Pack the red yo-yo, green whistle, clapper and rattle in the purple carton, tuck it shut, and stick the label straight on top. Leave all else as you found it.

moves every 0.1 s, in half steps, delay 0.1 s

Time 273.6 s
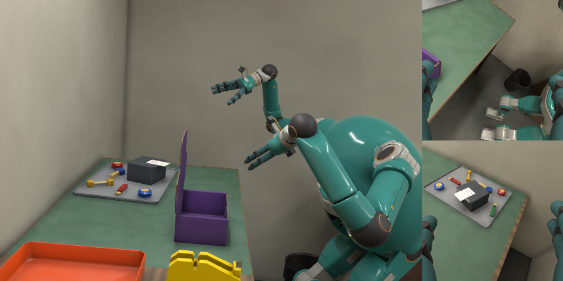C513 R516556694417547470456478587126t500425646i512574647m488574647e584589747 L551580560482554582583464542126t500575645i512426647m488426647e607605490

hold
R500494500 L500494500
R503482501e497488497 L500482500e504480498
R503468501e497476497 L503466501e508462499
R503454501499500503500e499462498 L503454501499500503500e511448500
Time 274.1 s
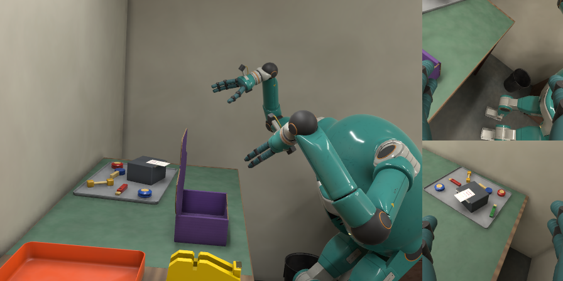C513 R516552694417547470456478587126t500425646i512574647m488574647e584588747 L552577560482554582583464542126t500575645i512426647m488426647e607603490

R503446501e500452500 L502446499e509442501
R503440501e500442500 L500440500e507436501
R503444501e504444500 L500444500e508440503
R503450501501500502500e510450503 L503452501499500503500e512446504
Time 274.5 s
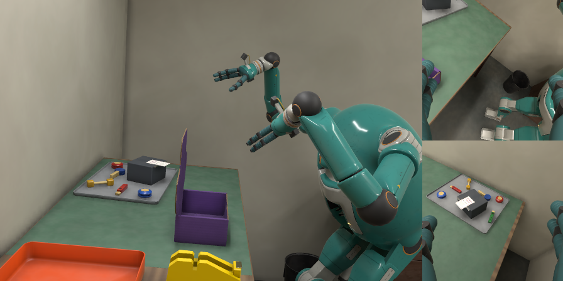C513 R517540694417546470456478587126t500425646i512574647m488574647e583578747 L552565560481554582584465542126t500575645i512426647m488426647e608590491

R503456501e512456504 L503456501e515450505
R503458501e512454504 L503456501e516448507
R501456502e515452505 L500456500e516446508
R500458500e517450506 L500460500e519446510
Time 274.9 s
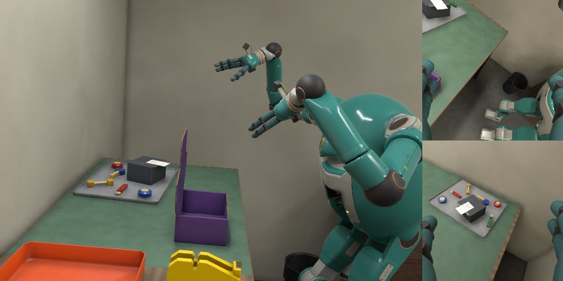C513 R517530694416545469456477587126t500425646i512574647m488574647e586567747 L552554561480554582584466542126t500575645i512426647m488426647e611578492

R500462500e520448507 L500462500e520446511
R497470499e525450507 L497472499501500497500e522450513
R493486499501502497500e527460508 L495488498e524462516
R490504497500500496500 L495504498500500496500e515482511
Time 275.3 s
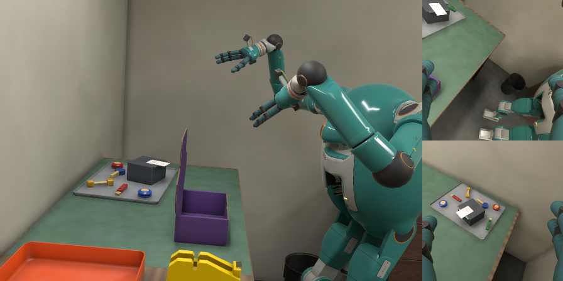C513 R517523694416546470456477587126t500425646i512574647m488574647e590556749 L552547560481553582584465542126t500575645i512426647m488426647e615567494

L495510498
R496508500
hold
hold
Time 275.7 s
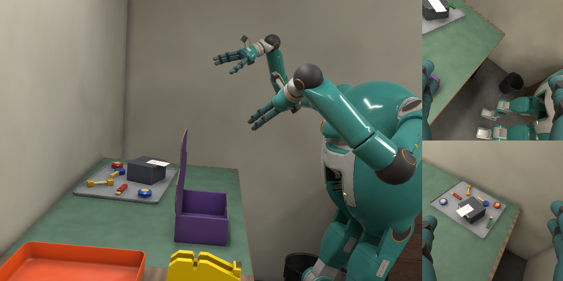C513 R515524694417547470455478587126t500425646i512574647m488574647e592554749 L551549560482554582583463542126t500575645i512426647m488426647e617565496

E501501
E517516
E545544
E574573
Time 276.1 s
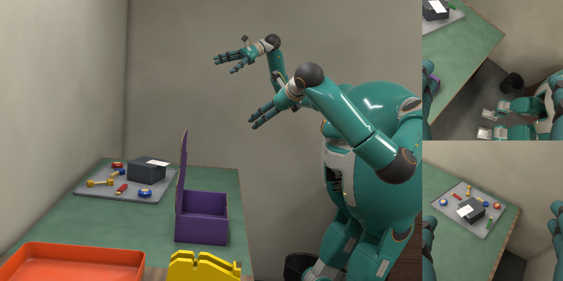C513 R516524694417547470455478587126t500425646i512574647m488574647e592554749 L551548560482554582583464542126t500575645i512426647m488426647e617564496

E590589
E584583
E557557
hold
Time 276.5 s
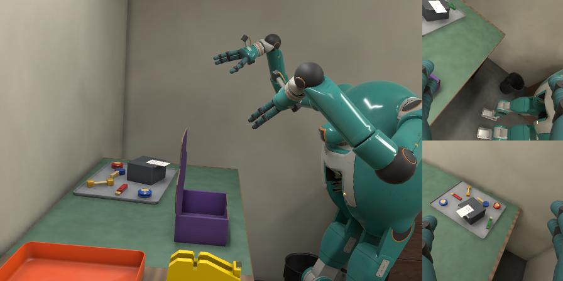C513 R516524694417547470456478587126t500425646i512574647m488574647e592554749 L551548560482554582583464542126t500575645i512426647m488426647e617564496

hold
hold
hold
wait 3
B503497506
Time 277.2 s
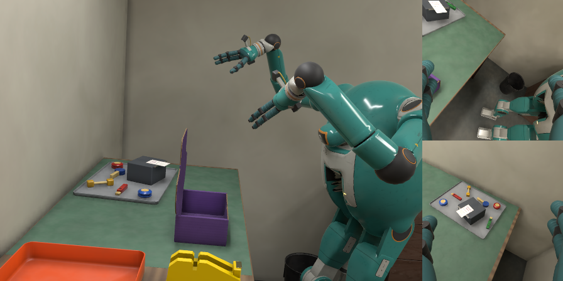C513 R516524694417547470456478587126t500425646i512574647m488574647e592554749 L551548560482554582583464542126t500575645i512426647m488426647e617564496

B508492519
B515487534
B521482547
B527477557
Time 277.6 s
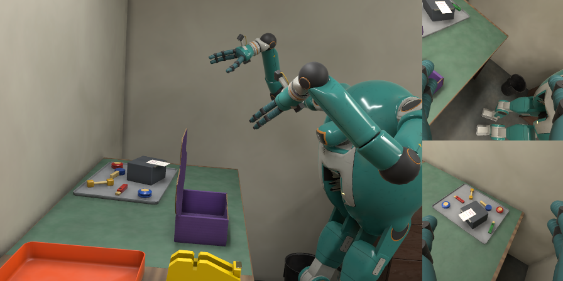C513 R509523688419547465451478584126t500425646i512574647m488574647e581553748 L551548557477554581581464546126t500575645i512426647m488426647e620564496

B531474565
B533473571
B534473573
B533473572
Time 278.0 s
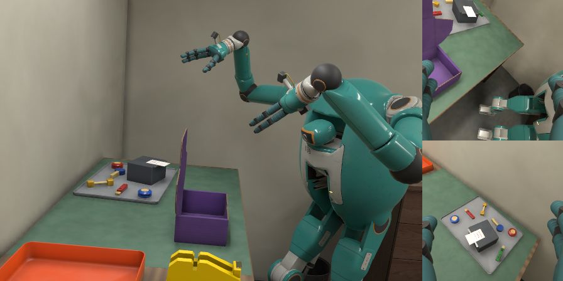C513 R482524666427547450436478574126t500425646i512574647m488574647e542553738 L549548545462554575571464561126t500575645i512426647m488426647e628564498

B532474569
B528476562
B524480552
B518484540
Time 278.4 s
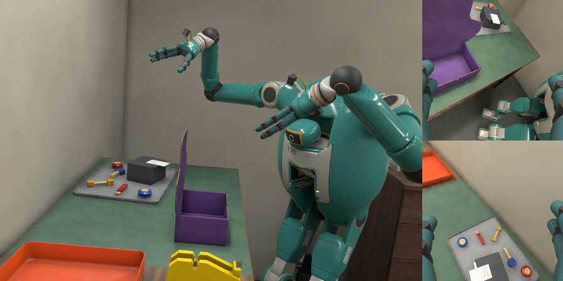C513 R459524636439547437422478559126t500425646i512574647m488574647e504553719 L549548531448554566557464574126t500575645i512426647m488426647e637564502

B512490526
B505495512
R506496502
hold
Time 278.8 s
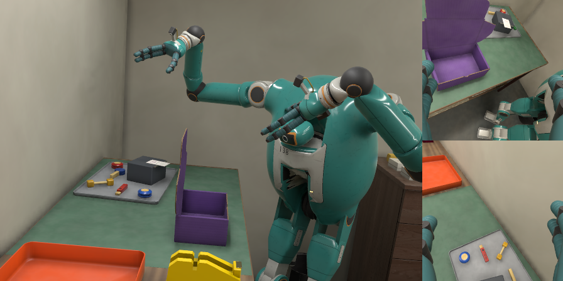C513 R451524622445547431417478552126t500425646i512574647m488574647e488553709 L550548526442554561550464579126t500575645i512426647m488426647e640564504

hold
hold
hold
hold
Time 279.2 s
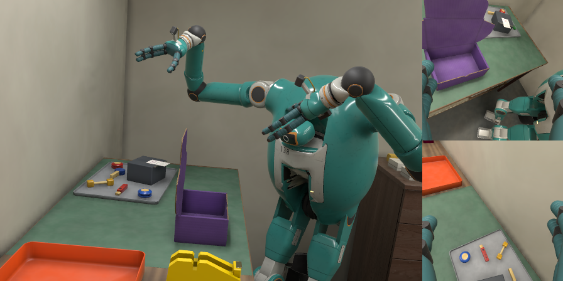C513 R452524623444547431417478552126t500425646i512574647m488574647e489553709 L551548526442554561550464579126t500575645i512426647m488426647e640564504

hold
E495499
E474497
E443494
E416491
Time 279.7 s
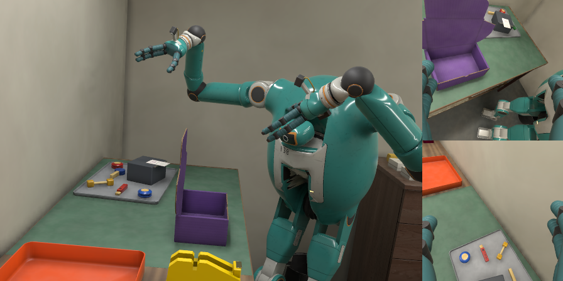C513 R452524623444547431417478552126t500425646i512574647m488574647e489553709 L551548526442554561550464579126t500575645i512426647m488426647e640564504

E405490
E416491
E444494
hold
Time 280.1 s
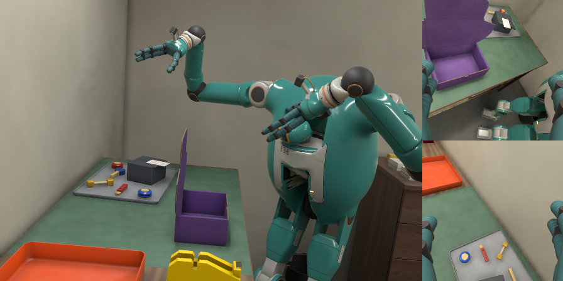C513 R452524623444547431417478552126t500425646i512574647m488574647e489553709 L551548526442554561550464579126t500575645i512426647m488426647e640564504

hold
hold
hold
hold
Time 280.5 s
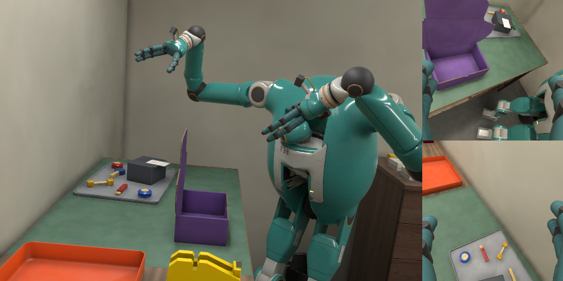C513 R452524623444547431417478552126t500425646i512574647m488574647e489553709 L551548526442554561550464579126t500575645i512426647m488426647e640564504

hold
R497518512t500503500i500498500m500498500
R493536525t500506502i500496501m500496501
R490546531t500503500i500497500m500497500
R491544529500500498500t500503501i500497501m500497501
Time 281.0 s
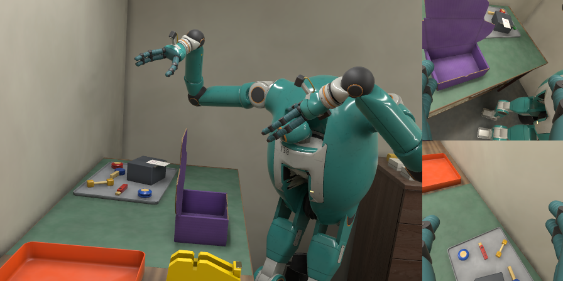C513 R451528626444547431417478552125t500429647i512571647m488571647e490559710 L551548526442554561550464579126t500575645i512426647m488426647e640564504

R491542527t500512503i500491503m500491503
R493542529502500498500t500503499i500497499m500497499
R493542529
R491542529502500496500t500498498i500498498m500498498
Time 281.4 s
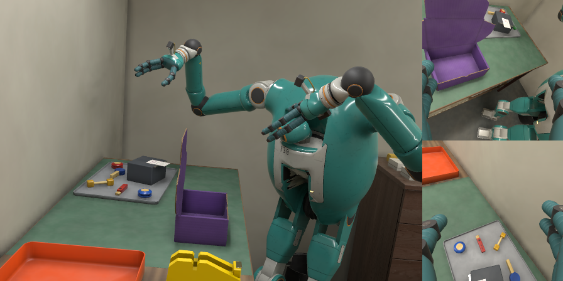C513 R449538632445548432417479552112t500436647i512565648m488565648e494570712 L551548526442554561550464579126t500575645i512426647m488426647e640564504

R491542529502502496500t500501499
R493544529502502496500t500503500i500496500m500496500
R493542529502502496500t500504500i500496500m500496500
R493542529503502494500i500496500m500496500
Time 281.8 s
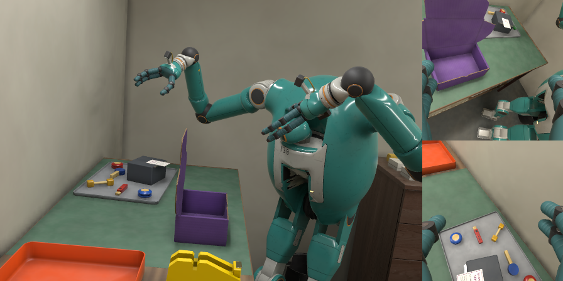C513 R447547639446550433417480552109t500436646i512562647m488562647e500578714 L551548526442554561550464579126t500575645i512426647m488426647e640564504

R493542529505504494500t500503500i500496500m500496500
R493542529505506494500t500506500i500496500m500496500
R495542528505506494500t500508500i500496500m500496500
R495544528505506492500i500496500m500496500
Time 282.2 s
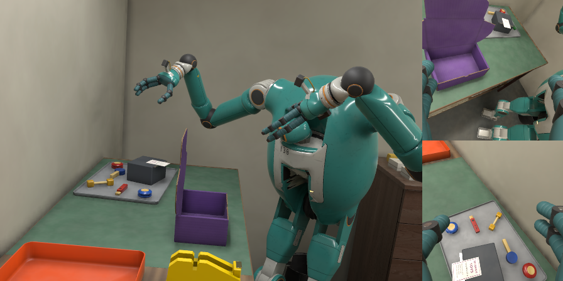C513 R446556645445554436418482554098t500442646i512557647m488557647e505584716 L551548526442554561550464579126t500575645i512426647m488426647e640564504

R497542528505508492500t500506500i500495500m500495500
R497542528505510491500i500495500m500495500
R497542528507512491500t500505500i500495500m500495500
R497544526507512489500i500495500m500495500e517512506
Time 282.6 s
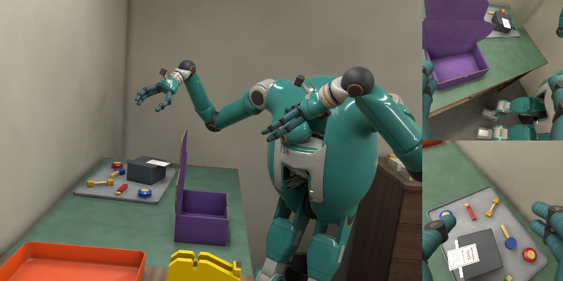C513 R445565651445560441421485559086t500449646i512552647m488552647e511587718 L551548526442554561550464579126t500575645i512426647m488426647e640564504

R499544526507514489500t500506500i500495500m500495500
R499542526507516489500t500504500i500495500m500495500
R499544526510518487500t500506499i500495500m500495500
R501544524510518485500t500504499i500495500m500495500
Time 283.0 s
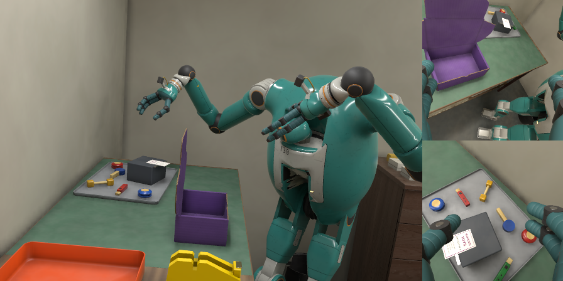C513 R445575658445567451426488566075t500454646i512546647m488546647e515589720 L551548526442554561550464579126t500575645i512426647m488426647e640564504

R501542524510518485500t500505500i500495500m500495500
R501542524510520485500t500504500i500495500m500495500
R501544526510522485500t500504500i500495500m500495500
R501544524510524485500t500505500i500495500m500495500e502502500
